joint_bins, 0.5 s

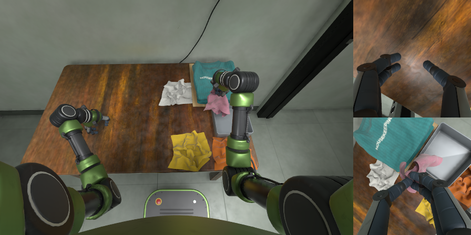R joints 0 11 120 21 -81 139, 599 -199 251, 33 -10 -94, -73 -65 -19, 0, tips 0 -8 146, 12 4 147, -12 3 147. L joints 33 4 105 39 -97 100, 479 403 92, 8 9 -99, 60 -80 -2, 44, tips 0 31 146, 12 -30 147, -12 -30 147. Torso joints 621. Base. Head 0 60. Camera 100 1 859, 50 0 -87, 0 -100 0

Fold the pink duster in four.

128 128 128 128 128 128 1 128 128 128 128 128 128 128 128 128 128 128 128 128 128 128 89 128 128 128 128 128 128 128 128 128 128 128 128 128 128 128
